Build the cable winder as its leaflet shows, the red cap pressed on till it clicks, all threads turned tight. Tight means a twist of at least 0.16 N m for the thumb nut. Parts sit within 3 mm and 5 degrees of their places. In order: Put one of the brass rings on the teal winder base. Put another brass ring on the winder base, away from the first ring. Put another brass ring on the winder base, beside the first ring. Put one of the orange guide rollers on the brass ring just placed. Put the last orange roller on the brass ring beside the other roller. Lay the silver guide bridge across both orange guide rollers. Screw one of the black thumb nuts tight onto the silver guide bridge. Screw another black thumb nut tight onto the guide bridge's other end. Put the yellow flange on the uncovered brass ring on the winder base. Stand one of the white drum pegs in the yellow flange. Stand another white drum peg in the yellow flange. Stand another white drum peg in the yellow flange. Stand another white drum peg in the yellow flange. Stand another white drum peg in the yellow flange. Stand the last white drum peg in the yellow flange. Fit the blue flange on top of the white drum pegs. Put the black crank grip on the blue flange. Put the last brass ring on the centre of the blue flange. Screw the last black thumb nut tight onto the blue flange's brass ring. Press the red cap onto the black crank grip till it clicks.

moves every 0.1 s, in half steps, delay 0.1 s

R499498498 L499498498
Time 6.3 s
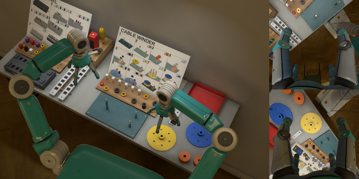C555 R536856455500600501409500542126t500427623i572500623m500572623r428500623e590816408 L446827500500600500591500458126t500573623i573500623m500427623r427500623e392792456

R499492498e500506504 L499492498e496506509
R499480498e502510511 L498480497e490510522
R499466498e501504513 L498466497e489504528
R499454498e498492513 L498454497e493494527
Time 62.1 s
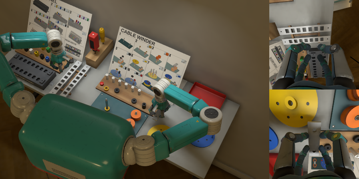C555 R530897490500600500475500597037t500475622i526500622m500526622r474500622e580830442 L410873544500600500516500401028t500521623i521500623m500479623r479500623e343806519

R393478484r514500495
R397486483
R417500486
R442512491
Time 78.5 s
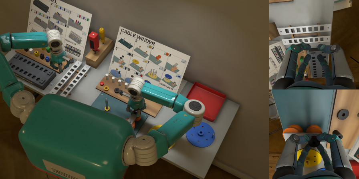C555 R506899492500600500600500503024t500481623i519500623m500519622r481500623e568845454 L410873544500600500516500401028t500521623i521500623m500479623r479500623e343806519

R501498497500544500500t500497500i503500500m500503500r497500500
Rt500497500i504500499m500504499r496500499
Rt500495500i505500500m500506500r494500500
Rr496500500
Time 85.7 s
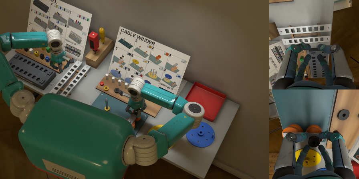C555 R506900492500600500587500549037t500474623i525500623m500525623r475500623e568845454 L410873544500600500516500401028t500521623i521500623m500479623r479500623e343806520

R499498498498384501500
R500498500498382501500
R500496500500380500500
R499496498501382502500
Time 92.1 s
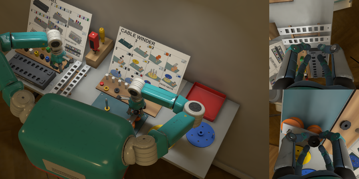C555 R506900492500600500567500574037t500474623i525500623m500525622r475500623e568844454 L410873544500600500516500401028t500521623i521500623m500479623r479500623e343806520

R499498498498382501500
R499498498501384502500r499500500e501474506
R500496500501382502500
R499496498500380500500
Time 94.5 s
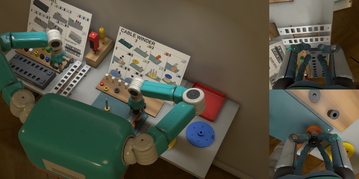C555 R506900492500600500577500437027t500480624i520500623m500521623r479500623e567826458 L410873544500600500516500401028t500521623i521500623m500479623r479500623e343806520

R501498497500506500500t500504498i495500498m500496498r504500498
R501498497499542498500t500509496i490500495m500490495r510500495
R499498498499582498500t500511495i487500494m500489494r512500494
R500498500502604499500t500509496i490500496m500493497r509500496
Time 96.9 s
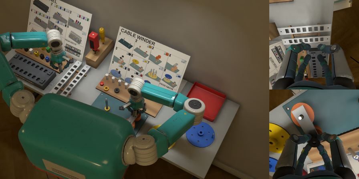C555 R506900492500600499539501592023t500482623i518500622m500518622r482500622e568842454 L410873544500600500516500401028t500521623i521500623m500479623r479500623e343805520

R502496499502578499500i486499493r512499494
R500496500500572500500i486498493m501488495r512498495
R500496500499570498500i486498493m501489495r511498495
R502496499501570497500i486498493m501489495r511498495e498504501
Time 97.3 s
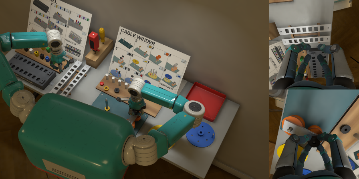C555 R506900492500600499582500557023t500482623i518500622m500518622r482500622e568845454 L410873544500600500516500401028t500521623i521500623m500479623r479500623e343806520

R502496499502568499500i486498493m501489495r511498495
R502496499500546500500t500510495i486498494m501489495r511498495
Ri486498493m501488495r511498494
R499498498500500500500i485498493m501487494r512498494
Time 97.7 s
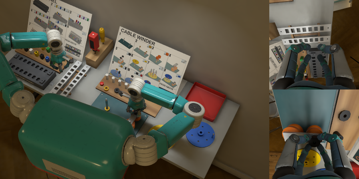C555 R506900492500600499596500529024t500482623i519500623m500520622r482500622e568846453 L410873544500600500516500401028t500521623i521500623m500479623r479500623e343806520

Ri485498493m501486494r512498494
Ri485498493m501486494r512498495
Ri485498493m502486494r512498495
Ri485498493m502486494r512498495
Ri486498493m502487494r511498495
Rt500505498i493499497m501493498r505499498
R502496499t500499500i500500501m500500501r499500500
R502494499t500498500i502500500m500502500r498500500
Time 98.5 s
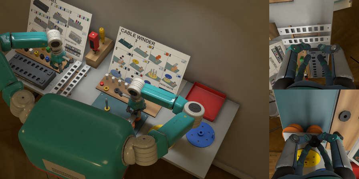C555 R506900492500600500595500531025t500482623i520500623m500520623r481500622e568846453 L410873544500600500516500401028t500521623i521500623m500479623r479500623e343806520

R500494500t500499500i500500499m500500499r500500499
R500482500500496500500i500500499m500500499r500500499
R498462501500488500500t500499500i502500500m500503500r498500500
R499460514500470500500t500494499i505500500m500505500r494500500
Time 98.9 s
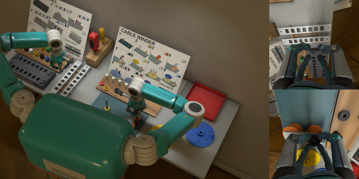C555 R506897492500600500594500533028t500480623i521500623m500521622r480500622e568843454 L410873544500600500516500401028t500521623i521500623m500479623r479500623e343806520

R496474534500448500500t500494500m500504501r494500501
R495492549500428500500
R494506551501418502500m500502500
R494514551501414502500m500501500
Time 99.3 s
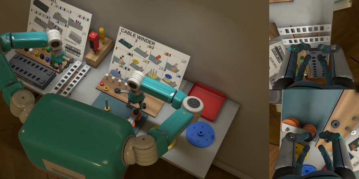C555 R506893501500600500572500569038t500474623i526500623m500525623r475500622e564840459 L410873544500600500516500401028t500521623i521500623m500479623r479500623e343806520

R495520549500412500500
R493524550500410500500
R495530549501410502500
R497538540501422502500
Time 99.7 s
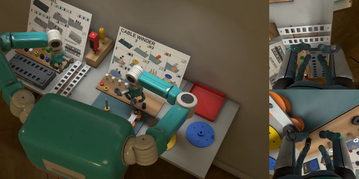C555 R504899512500600500514500599038t500474623i526500623m500526623r474500623e558841464 L410873544500600500516500401028t500521623i521500623m500479623r479500623e343806520

R498546529501442502500
R497534515502464499500e487510505
R499514503502484499500e496500502
hold
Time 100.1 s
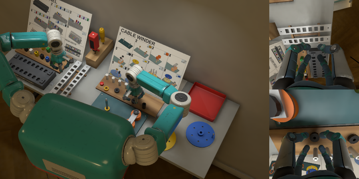C555 R504907518500600500477500597038t500474623i526500623m500526623r474500623e554843466 L410873544500600500516500401028t500521623i521500623m500479623r479500623e343806520

hold
R499500498
R498508501
R498518501t500504500i497500500m500496500r503500500
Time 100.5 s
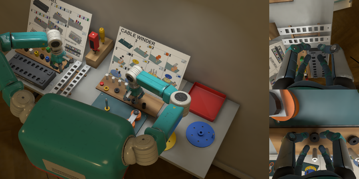C555 R504907518500600500477500597038t500474623i526500623m500526623r474500623e554843466 L410873544500600500516500401028t500521623i521500623m500479623r479500623e343806520

R499520498t500505500i496500500
R499518498t500505500m500496500r504500500
Rt500505500i496500500m500496500r504500500
Rt500504500i496500500m500496500
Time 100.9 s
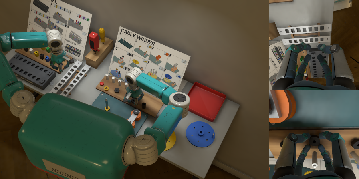C555 R504912518500600500477500597030t500479623i523500623m500522623r477500623e553846465 L410873544500600500516500401028t500521623i521500623m500479623r479500623e343806520

R499498498i496500500m500496500r504500500
Rt500501500i499500500m500499500r501500500
Rt500505498i494500498m500493497r506500498
Rt500509496i489500495m500487494r511500495
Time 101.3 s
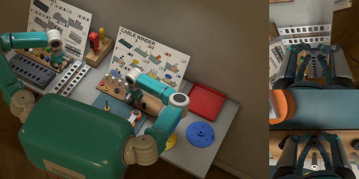C555 R504912518500600500477500597025t500481623i520500623m500520623r480500623e553846465 L410873544500600500516500401028t500521623i521500623m500479623r479500623e343806520

R499494498t500510495i487500494m500485493r513500494
R499476498500494500500i489500495m500487494
R499454498500484500500r511500495
R497440486500462500500
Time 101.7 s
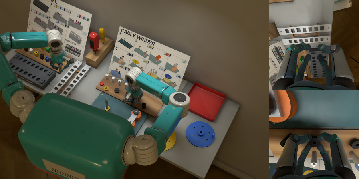C555 R504908518500600500471500596023t500483623i518500622m500519622r482500622e554843466 L410873544500600500516500401028t500521623i521500623m500479623r479500623e343806520

R494438469500440500500
R495450453500426500500
R491462443498420501500
R491472441498418501500e526476486
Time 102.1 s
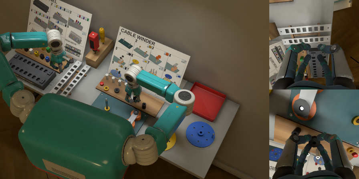C555 R502897508500600500427500568023t500483623i518500622m500519622r482500622e560837463 L410873544500600500516500401028t500521623i521500623m500479623r479500623e343806520

R491476441501418502500e521474488
R490478440500416500500e520480487
R491478441500416500500
R490480440498418501500
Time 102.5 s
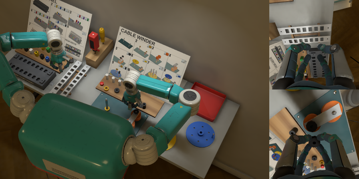C555 R501893496500600501401500513023t500483623i518500622m500519622r482500622e564832461 L410872544500600500516500401028t500521623i521500623m500479623r479500623e343806520

R489482435498418501500
R488486433500422500500
R489496435500430500500
R493516454500450500500
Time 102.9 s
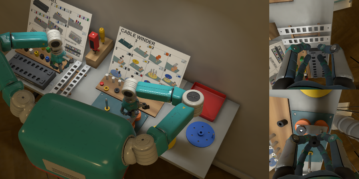C555 R498891481500600500410500456023t500483623i518500622m500519622r482500622e567830458 L410873544500600500516500401028t500521623i521500623m500479623r479500623e343806520

R496530477500472500500
R498522492498488501500
hold
R499498498
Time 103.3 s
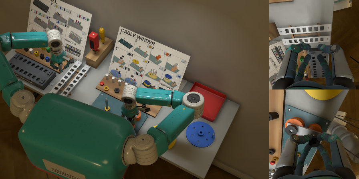C555 R498895479500600500417500444023t500483623i518500622m500519622r482500622e567833458 L410873544500600500516500401028t500521623i521500623m500479623r479500623e343806520

R499498498
hold
R501502497
R501506497
R502506499
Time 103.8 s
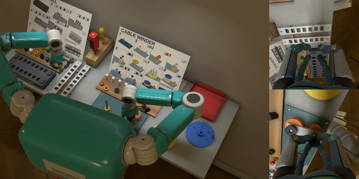C555 R498896478500600500417499445023t500483623i518500622m500519622r482500622e567834457 L410873544500600500516500401028t500521623i521500623m500479623r479500623e343806520

R500504500
R499504498
R499506498
R499506498
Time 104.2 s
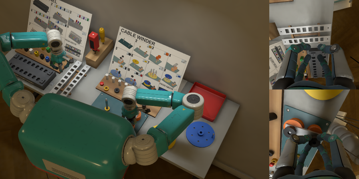C555 R498898479500600500417500445023t500483623i518500622m500519622r482500622e567835457 L410873544500600500516500401028t500521623i521500623m500479623r479500623e343806520

R499506498
hold
hold
R499500498500546500500t500509495i488500494m500486493
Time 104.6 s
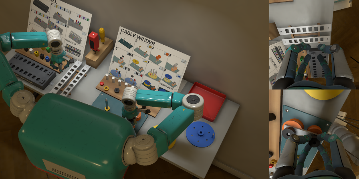C555 R498899479500600500417500445023t500483622i518500622m500519622r482500622e567835457 L410873544500600500516500401028t500521623i521500623m500479623r479500623e343806520

R499500498500590500500
R499498498502606499500r512500494
R497498499502608499500
R497498499500610500500
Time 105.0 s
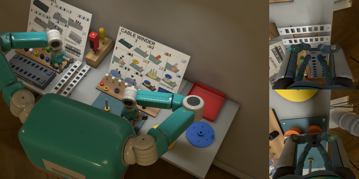C555 R498899478500600501400500504022t500483622i518500622m500519622r482500622e567840456 L410873544500600500516500401028t500521623i521500623m500479623r479500623e343806520

R500498500500610500500e500518496
R500498500500610500500
R498498501500608500500
R500498500500610500500
